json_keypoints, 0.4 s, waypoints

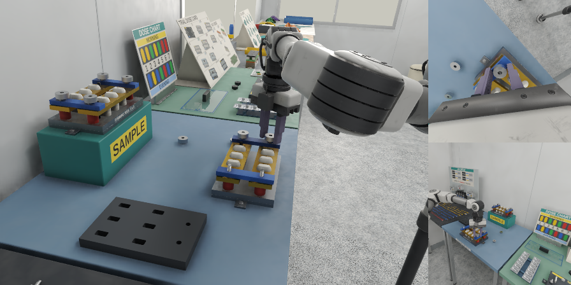R 572 -105 79, 0 0 -100, -78 63 0, 33. Base. Camera 596 683 429, 13 -89 -44, -99 -16 4
{"arm": {"points": [571.6, -104.6, 199.1, 592.2, -121.3, 79.1, 551.1, -87.9, 79.1]}, "base": [0.0, 0.0, 0.000]}

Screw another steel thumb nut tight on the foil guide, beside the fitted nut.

{"arm": {"points": [571.6, -104.5, 199.1, 597.5, -98.2, 79.1, 546.1, -110.9, 79.1]}, "base": [0.1, 0.0, 0.000]}
